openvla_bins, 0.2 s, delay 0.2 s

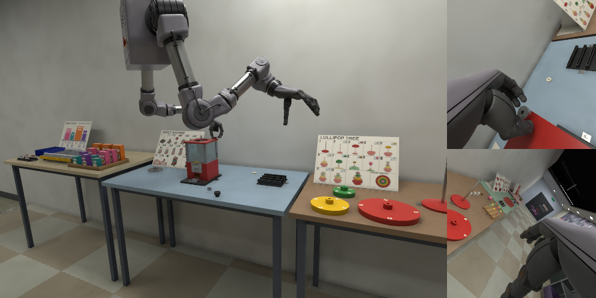R 288 -117 989, 23 96 -15, 88 -27 -38, 96, tips 15 -12 123, 26 105 124, 5 106 125, -16 106 122, -40 102 103. L -46 -82 1721, 3 98 20, -86 13 -50, 34, tips 15 -22 124, 23 -72 125, 5 -71 126, -11 -40 65, -27 -38 58. Base. Camera 524, -4 -98 -20

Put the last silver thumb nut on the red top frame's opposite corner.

128 128 128 128 128 128 255 128 128 128 128 128 128 128 128 128 128 128 128 128 128 128 128 124 113 128 128 128 90 128 128 128 128 128 128 128 128 128 128 128 128 128 128 128 128 128 128
